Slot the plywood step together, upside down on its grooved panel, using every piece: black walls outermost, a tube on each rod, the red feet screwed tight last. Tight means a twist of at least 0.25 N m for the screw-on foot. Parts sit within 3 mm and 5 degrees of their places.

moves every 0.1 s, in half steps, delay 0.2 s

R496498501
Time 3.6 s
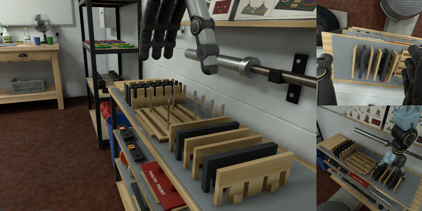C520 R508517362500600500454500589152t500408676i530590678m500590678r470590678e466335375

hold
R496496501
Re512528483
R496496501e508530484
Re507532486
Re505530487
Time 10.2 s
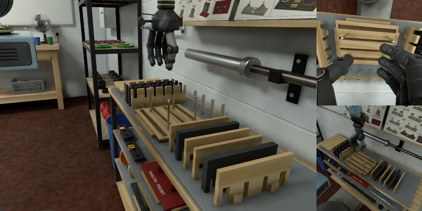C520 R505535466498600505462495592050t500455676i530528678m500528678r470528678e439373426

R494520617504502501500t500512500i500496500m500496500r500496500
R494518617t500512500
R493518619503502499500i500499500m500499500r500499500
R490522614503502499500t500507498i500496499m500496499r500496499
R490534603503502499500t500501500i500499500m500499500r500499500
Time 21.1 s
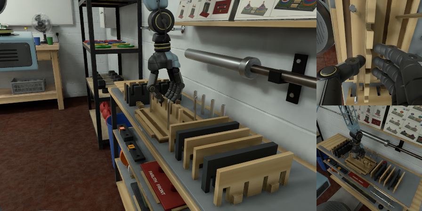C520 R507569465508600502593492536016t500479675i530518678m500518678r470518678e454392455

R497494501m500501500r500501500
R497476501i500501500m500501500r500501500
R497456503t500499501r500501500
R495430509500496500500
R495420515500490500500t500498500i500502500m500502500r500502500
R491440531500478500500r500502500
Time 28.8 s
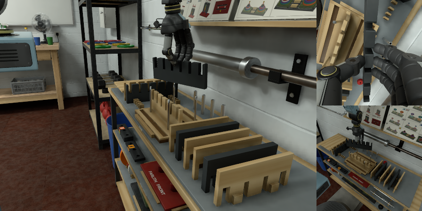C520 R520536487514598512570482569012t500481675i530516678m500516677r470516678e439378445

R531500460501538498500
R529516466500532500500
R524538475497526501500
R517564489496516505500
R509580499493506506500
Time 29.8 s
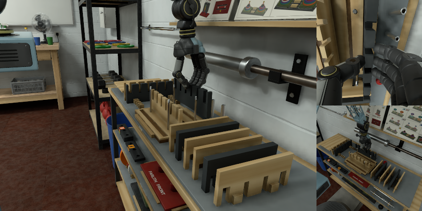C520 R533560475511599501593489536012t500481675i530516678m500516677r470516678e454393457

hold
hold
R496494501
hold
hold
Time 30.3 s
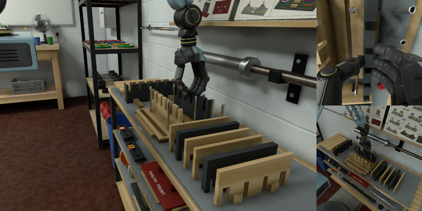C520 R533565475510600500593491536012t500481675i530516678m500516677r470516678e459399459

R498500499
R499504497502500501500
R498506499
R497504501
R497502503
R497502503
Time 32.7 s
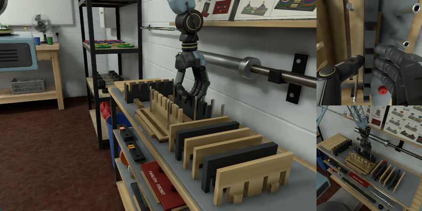C520 R533570475508600503593491536017t500478675i530519678m500519678r470518678e463401456

Ri500501500m500501500r500501500
Ri500502500m500502500r500502500
R496492501
R496476501t500500501
R495456502
R493432508501496498500
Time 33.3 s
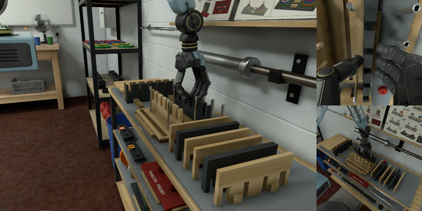C520 R533569475508600503593491536024t500475675i530523678m500523678r470523678e463401456

R488420517500490500500t500501500i500499500m500499500r500499500
R478438532500478500500
R470472548500466500500
R464496559498460499500
R463498561500460500500
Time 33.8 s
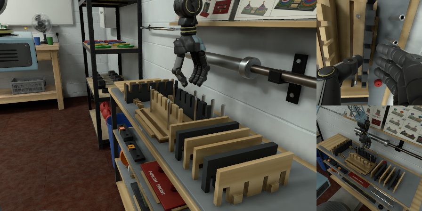C520 R531555478509600504590490543024t500475676i530523678m500523678r470523678e455391453

R462498558500462500500
R462498557500462500500
R462500558500460500500e521518501
R464498559500460500500
R462498558500460500500
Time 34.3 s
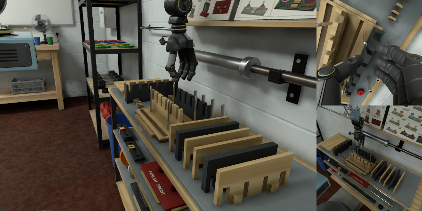C520 R522554492507600507570490571024t500475676i530522678m500522678r470522678e453391455

R464498557500460500500
R462498557500460500500
R462498557500462500500
R462498558500462500500
R462500558500462500500
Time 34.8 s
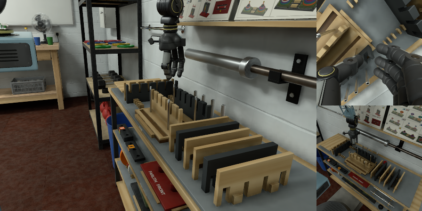C520 R514554507504600509540490591024t500475676i530522678m500522678r470522678e452392458

R464500559500460500500
R464498559500460500500
R462498558500460500500
R462498557500462500500
R462498558500462500500
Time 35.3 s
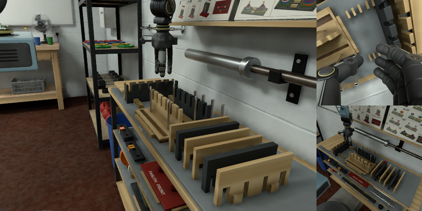C520 R505554522501600509507491599024t500475676i530522678m500522678r470522678e452394462

R464502557500462500500
R466518553500464500500
R470534547500468500500
R479546529500480500500
R491544514502492501500
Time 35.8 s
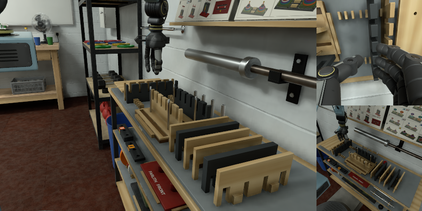C520 R496555536498600509473491596024t500475676i530522678m500522678r470522678e454398467

R497528503
hold
hold
hold
R496516501
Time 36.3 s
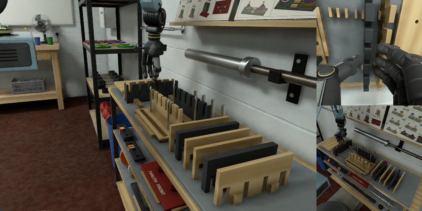C520 R494564540497600509464490593024t500475676i530522678m500522678r470522678e457404471

R496534501498498499500
R496542501
R495534502
R496518501
hold
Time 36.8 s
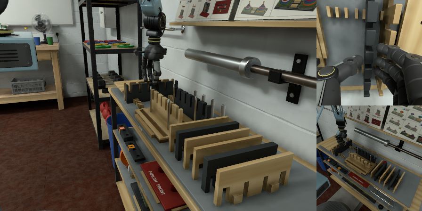C520 R494569540496600509463491593024t500475676i530522678m500522678r470522678e459407473

hold
Rt500502500i500498500m500499500r500498500
R497500501t500505500i500495500m500495500r500495500
Rr500495500
Rt500505500i500495500m500495500r500495500
Rt500502500i500495500m500495500r500495500
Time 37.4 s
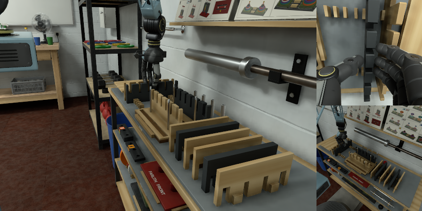C520 R494572540497600509464491593021t500477676i530521678m500521678r470521678e459409474

Rt500505498i500498499m500498499r500497499
Rt500516493i500493497m500493497r500492497
Rt500527487i500488494m500488494r500487494
R496494501t500529485i500485494m500486494r500485494
R496478501m500485494
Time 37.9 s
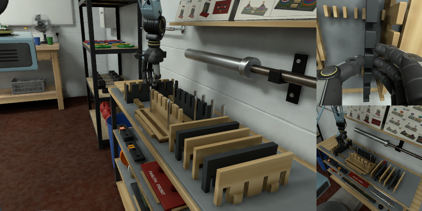C520 R494572540497600509464491593013t500480676i530517678m500517678r470516678e459409474

R497454501t500528486r500485494
R497426501
R497404501
R497388501
R498384499500502500500
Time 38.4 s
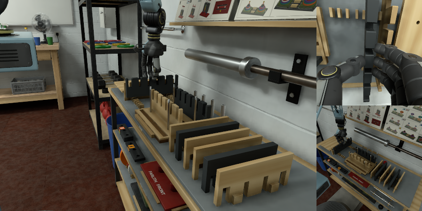C520 R494564539497600509464491593012t500481675i530517677m500516677r470516678e457404471

R498392489500508500500
R496408475500514500500
R497444454498526499500
R497478439497534501500
R497498433497540501500
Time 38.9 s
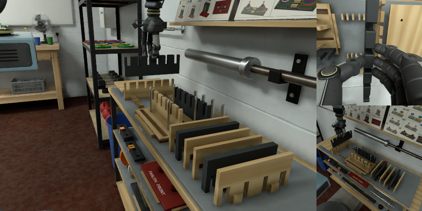C520 R494536536498600510470490595012t500481675i530517677m500516677r470516678e447389460

R498498431500540500500
R498498429500540500500
R498498429497538501500
R498498431497540501500
R497498433498540499500
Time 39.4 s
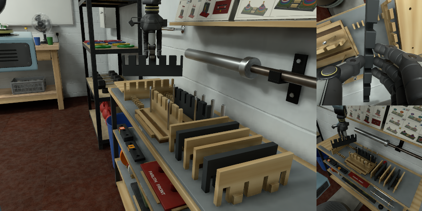C520 R494536518501600509505490599012t500481675i530517677m500516677r470516678e440381453

R495496432498540499500
R495496432498538499500
R498496431498540499500
R498498431498540499500
R498498431497540501500
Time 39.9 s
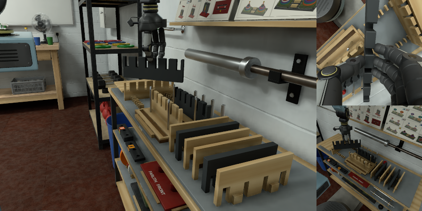C520 R494536500504600508539491592012t500481675i530517677m500516677r470516678e434376448

R497498433497540501500
R497496433498540499500
R497496433498538499500
R496498430498538499500
R499496432498540499500
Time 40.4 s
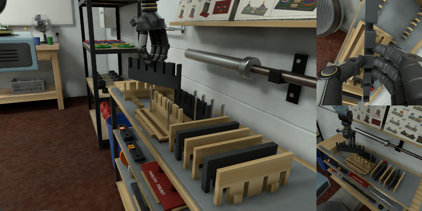C520 R494536482506600506569492572012t500481675i530517677m500516677r470516678e428372443

R498496431498540499500
R496500435498538499500
R495518443498532499500
R496538458498526499500
R497564478497514501500
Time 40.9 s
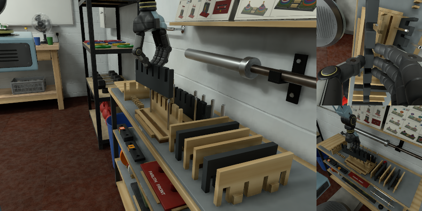C520 R494536464507600503589492545012t500481675i530517677m500516677r470516678e425370439

R498580493496506499500
R497588501496500499500
R494586504
R494570504498500499500
R497552503
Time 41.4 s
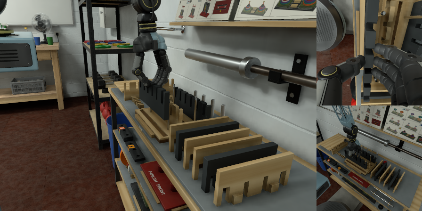C520 R494555460507600500593493537012t500481675i530517677m500516677r470516678e437378446

R497526503499500497500
Ri500485494r500484493
hold
hold
R497500501
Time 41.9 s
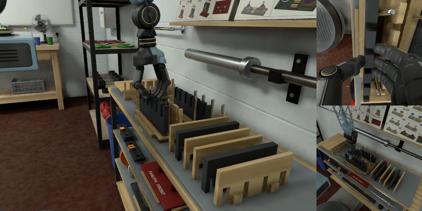C520 R494565460508600499593493536012t500481675i530517677m500516677r470516678e447385452

R499504502
R499506502
R497504503
R495504502
R495504502
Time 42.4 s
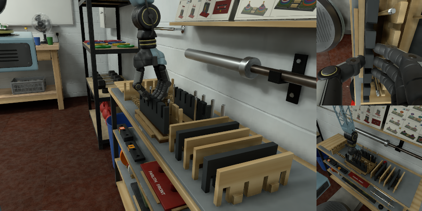C520 R495567460508600499593493536012t500481675i530517677m500516677r470516678e448386453

R496502505
R495500507
R496500505502500501500
R497504501504500501500
R499504496504500501500
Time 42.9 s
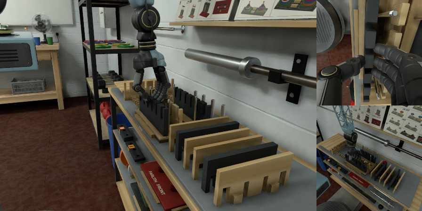C520 R494568461508600500593493537012t500481675i530517677m500516677r470516678e449387454

R499504497504500501500
hold
R497498501
hold
hold
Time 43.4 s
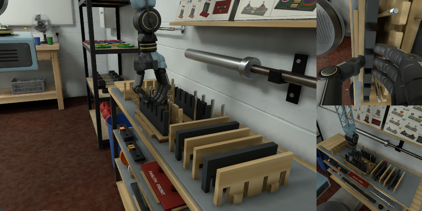C520 R494569460507600502593493536012t500481675i530517677m500516677r470516678e452388449

R497500501t500514495i500492498m500493498r500492497
Rt500500499i500499500m500499500r500499500
Rt500499500i500501500m500501500r500501500
hold
Rt500500499i500501500m500501500r500501500
Ri500501500m500501500r500501500
Rt500497500i500504500m500504500r500504500
Rt500496500
hold
Rt500499500
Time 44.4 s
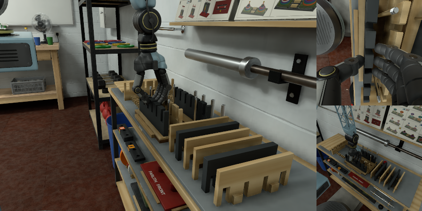C520 R494569460507600502593493536018t500478675i530519678m500519678r470519678e452388449

Ri500501500m500501500r500502500
R497496503t500500501i500501500m500501500
R495486502t500499501
R496468501i500501500m500501500
R496444505500496500500
R497422514500492500500
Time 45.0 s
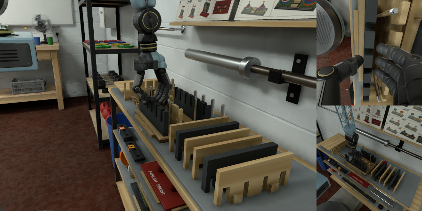C520 R494569460507600502593493536024t500475676i530523678m500523678r470523678e452388449

R494428534498484499500t500504500i500497500m500497500r500496500
R493458559498474499500t500504499i500499500m500499500r500498500
R493486576498464499500t500513495i500494498m500494498r500493498
R496498582500460500500t500502500i500498500m500499500r500498500
R494498581500460500500t500504499i500497500m500498500r500497500
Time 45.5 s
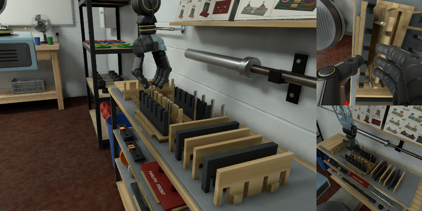C520 R494554466507600503588492546022t500477676i530522678m500522678r470521678e439379446

R494498581500460500500t500510497i500494499m500495499r500494499
R491500582500462500500t500497502i500500501m500499501r500501501
R489500581500462500500t500495502
R492498580500460500500i500503501r500504501
R494498581500460500500m500501500
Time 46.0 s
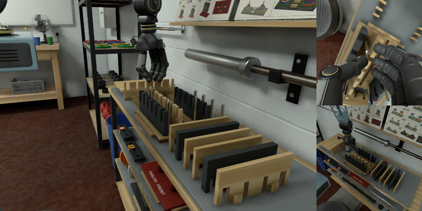C520 R493554487505600505567493574007t500486673i530516677m500517677r470515677e440382453

R492500580500460500500
R492500580500462500500e536528513
R491498582500462500500
R494498581500460500500
R494498581500460500500
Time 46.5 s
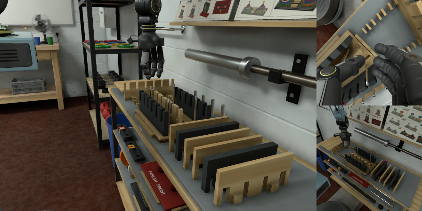C520 R492554507503600506537494593017t500479676i530519678m500519678r470519678e443386459

R495500579500462500500
R494498581502462501500
R492500580502460501500
R495498579501460498500
R494500581501460498500
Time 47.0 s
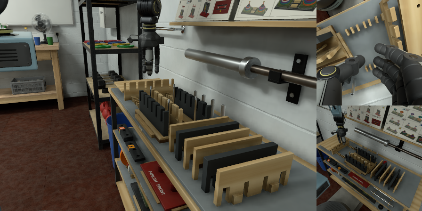C520 R491554528500600506503494600017t500479676i530519678m500519678r470519678e447392466

R493508578500464500500
R494526570500466500500
R496540552502474501500
R496548528
R499536508503496499500
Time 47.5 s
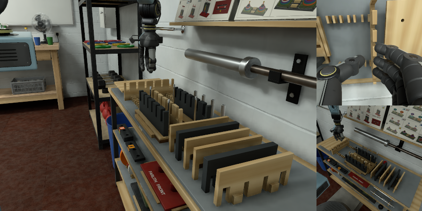C520 R490556547498600505470494595017t500479676i530519678m500519678r470519678e453402474

R500518500
hold
hold
hold
hold
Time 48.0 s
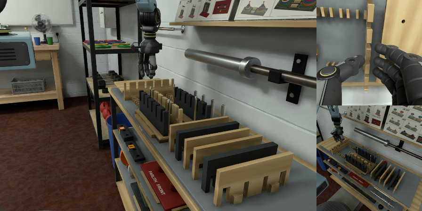C520 R489564551498600506464493593017t500479676i530519678m500519678r470519678e457408477

hold
R501500498
hold
R501498498
hold
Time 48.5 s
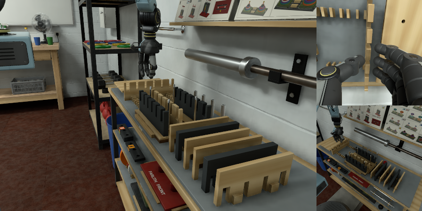C520 R489564551498600507464493593017t500479676i530519678m500519678r470519678e457408476

hold
R497518501
R497536503
R496544505
R496534505
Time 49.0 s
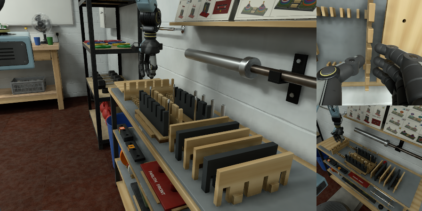C520 R490565550498600507464493593017t500479676i530519678m500519678r470519678e458409476

R496520501
R496506501
hold
Rt500501500i500498500m500499500r500498500
R495498502498500499500t500505500i500495500m500496500r500494500
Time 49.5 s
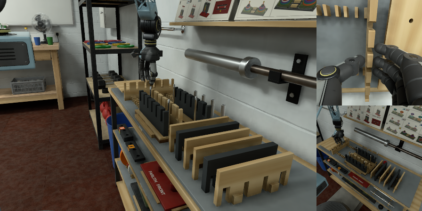C520 R490572551498600507464493593017t500479676i530519678m500519678r470519678e460413479

hold
Rt500505500i500495500m500496500r500494500
Rt500499500i500495500m500495500r500498500
Rt500499500i500500499r500499499
Rt500502499i500499499m500500499r500498499
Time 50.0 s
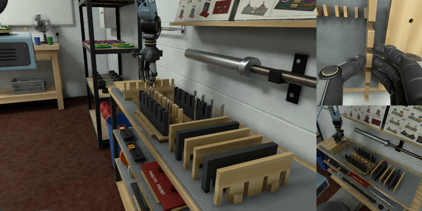C520 R490572551498600506464494593010t500482676i530515678m500516678r470515679e459413480

Rt500514495i500495498m500497498r500492497
Rt500525489i500488496m500491496r500487495
Rt500530484i500483493m500486494r500483493
R497496501m500485494
R498478499t500528485r500483493
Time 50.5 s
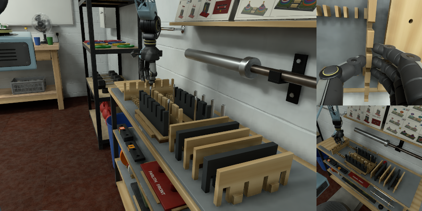C520 R490572551498600506464494593007t500484676i530514678m500514678r470513678e458413481

R500456500m500486494
R500426500
R500404500
R497388501
R496384499500502500500
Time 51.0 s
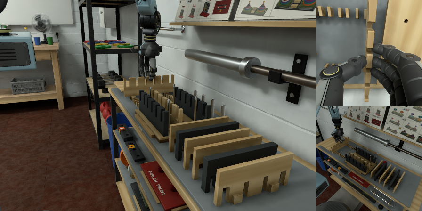C520 R490565551498600506464494593006t500484675i530513678m500513677r470513678e457408477

R502394488500508500500
R507410475499514502500
R515444454499526502500
R523478438499534502500
R526498429500540500500
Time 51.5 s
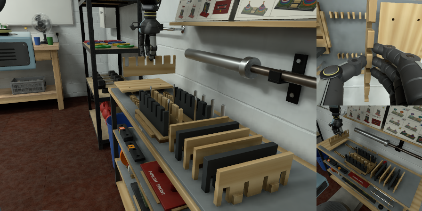C520 R490538548499600507468493595006t500484675i530513678m500513677r470513678e449393466

R527500427500540500500
R529498426498540499500
R528496429497540501500
R526498429499540502500
R524498428500540500500
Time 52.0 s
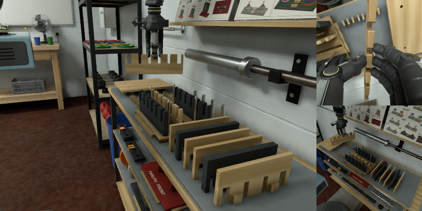C520 R497536531501600507501493600006t500484675i530513678m500513677r470513678e446387458

R522496429498540499500
R522496434498540499500
R520496435498538499500
R516496432499538497500
R516494433499540497500
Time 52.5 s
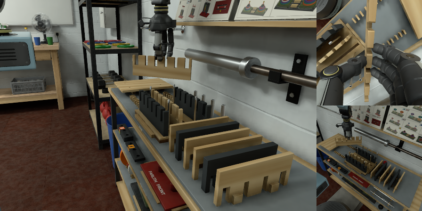C520 R505536513502600506537494593006t500484675i530513678m500513677r470513678e443383452

R514492437498540499500
R517494436498540499500
R523498430498540499500
R527498427500540500500
R526498429500538500500
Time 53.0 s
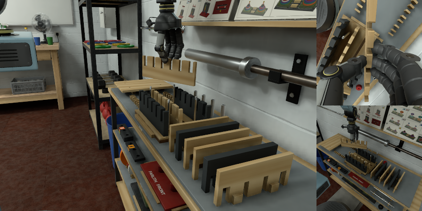C520 R511536495504600505566494575006t500484675i530513678m500513677r470513678e440379448

R523498430498538499500
R520500433498538499500t500527486i500482492r500482492
R518516445498534499500
R514538456498526499500
R508566477498514499500
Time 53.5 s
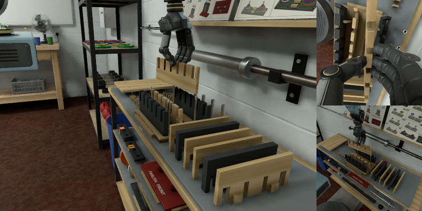C520 R518536476505600503588494547006t500484675i530513678m500513677r470513678e440378444

R500582494497506497500
R496588501497500497500
R494584504
R497572503
R497554501498500499500
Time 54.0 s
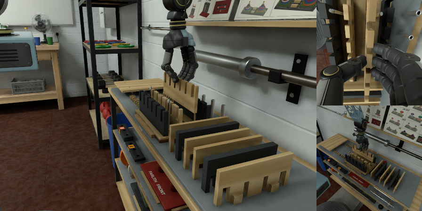C520 R520553470506600500593494536006t500484675i530513678m500513677r470513678e450386449

R497528501
hold
hold
hold
hold
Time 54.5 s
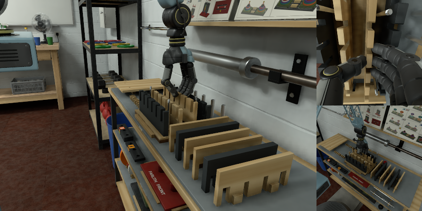C520 R520565470506600499593494536006t500484675i530513678m500513677r470513678e457394454

hold
R495496502
R494496504
hold
hold
hold
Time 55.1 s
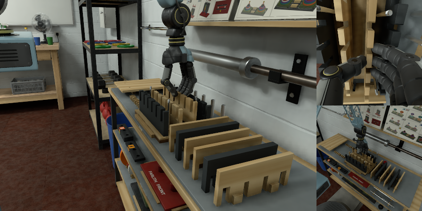C520 R520565470507600500593494536006t500484675i530513678m500513677r470513678e457393454

R498500499501500498500
R499504497499500496500
R499506497
R496506501
R497504501
R497504501
R496502505
